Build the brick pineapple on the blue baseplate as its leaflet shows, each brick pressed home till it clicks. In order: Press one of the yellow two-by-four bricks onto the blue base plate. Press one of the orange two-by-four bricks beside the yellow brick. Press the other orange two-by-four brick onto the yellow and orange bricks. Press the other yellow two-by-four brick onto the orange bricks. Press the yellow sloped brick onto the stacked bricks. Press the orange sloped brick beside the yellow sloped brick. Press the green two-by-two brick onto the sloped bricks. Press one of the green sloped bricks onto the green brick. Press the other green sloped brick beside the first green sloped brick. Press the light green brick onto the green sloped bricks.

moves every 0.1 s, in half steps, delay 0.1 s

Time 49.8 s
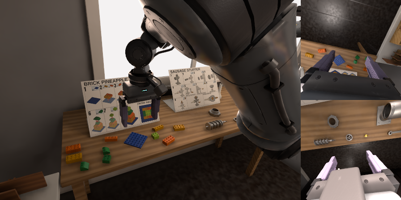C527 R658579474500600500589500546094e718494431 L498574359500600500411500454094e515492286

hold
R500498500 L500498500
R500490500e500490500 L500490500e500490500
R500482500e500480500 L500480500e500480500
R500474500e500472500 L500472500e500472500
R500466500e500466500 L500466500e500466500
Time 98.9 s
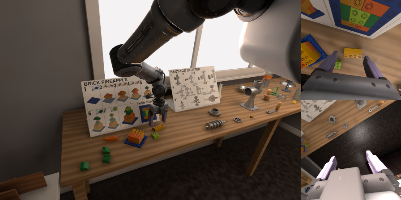C527 R668514449500600500600500509094e708429387 L519637444501600500584500554079e485534388

L507502505501494502500
L501502502
L500502500500500500500
hold
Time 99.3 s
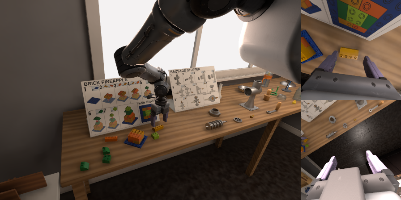C527 R668514449500600500600500509094e708429387 L521638446500600500581500559079e487535389

hold
L495504497
L491512492
L492526493
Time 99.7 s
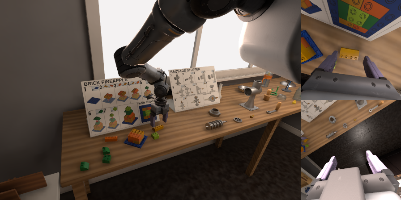C527 R668514449500600500600500509094e708429387 L521638445500600500581500559079e487535389

L498536497
L502528499
L502514499
hold
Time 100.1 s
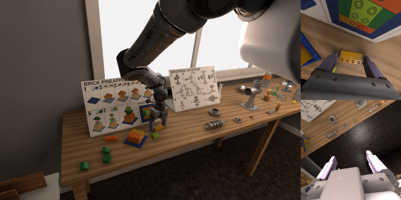C527 R668514449500600500600500509094e708429387 L520644445500600500581500559079e489537389

hold
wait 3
L498500501
hold
hold
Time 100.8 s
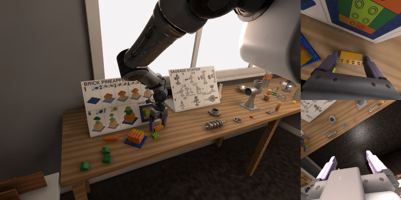C527 R668514449500600500600500509094e708429387 L520645445500600500581500559079e489537389

hold
L500498500500500500460
L500498500500500500460
L500500500500500500460
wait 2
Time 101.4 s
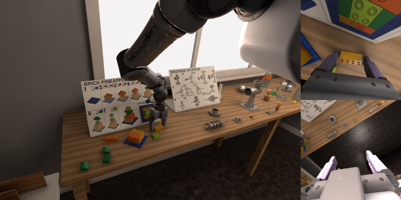C527 R668514449500600500600500509094e708429387 L520645445500600500581500559079e489537389

L499500498500500500460
L499500498500500500490
L500500500500500500490
L500490500500498500490
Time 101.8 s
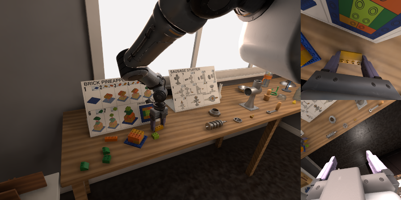C527 R668514449500600500600500509094e708429387 L520645445500600500581500559062e489537389

L500472500
L489458493500482500500
L477456477500454500500
L467466465500436500500
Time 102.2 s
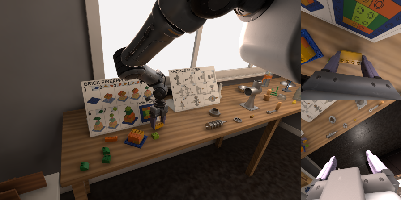C527 R668514449500600500600500509094e708429387 L519639444500600501577500564062e485535387

L466474463499430498500
L465478466499430498500
L464480467498430501500
L464486465498430501500
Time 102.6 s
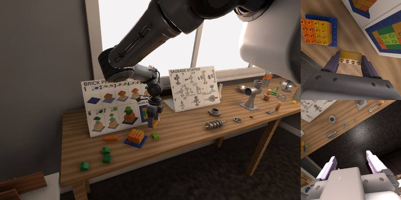C527 R668514449500600500600500509094e708429387 L512632437500600500535499594062e476535377

L467490465500430500500
L464496465500428500500
L464498465500428500500
L465500466500430500500
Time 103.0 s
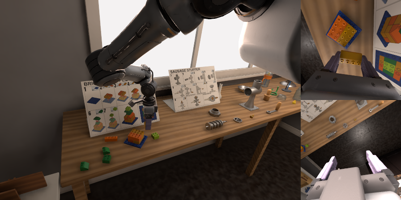C527 R668514449500600500600500509094e708429387 L504630429500600500481500598062e471535368

L465500466500430500500
L465500466500430500500
L465500466500430500500
L468502469500436500500
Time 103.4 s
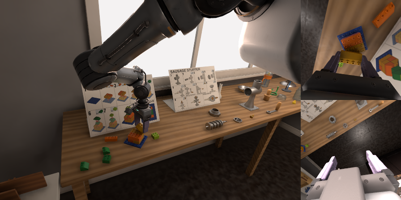C527 R668514449500600500600500509094e708429387 L496630421500600500433500574062e466534359

L474500474500448500500
L482500481500462500500
L487500487500476500500
L493500495500486500500
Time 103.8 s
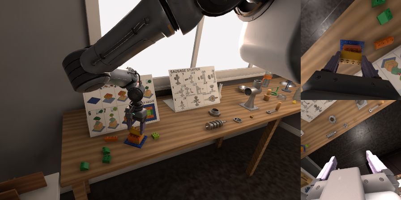C527 R668514449500600500600500509094e708429387 L490630415500600500409500541062e463532352

L498500497500494500500
L499500498500498500500
hold
L500500500
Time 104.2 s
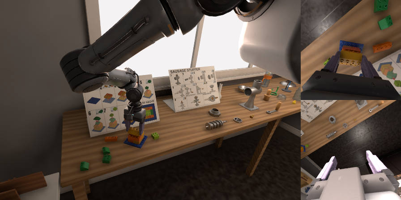C527 R668514449500600500600500509094e708429387 L489630414500600500406500535062e463532351

hold
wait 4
L500506500
L500512500
L502512499
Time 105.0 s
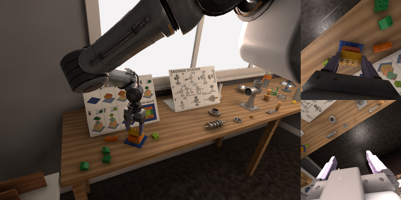C527 R668514449500600500600500509094e708429387 L489631414500600500406500535062e463532351

L503510500
L500512500
L500514500
L502522493
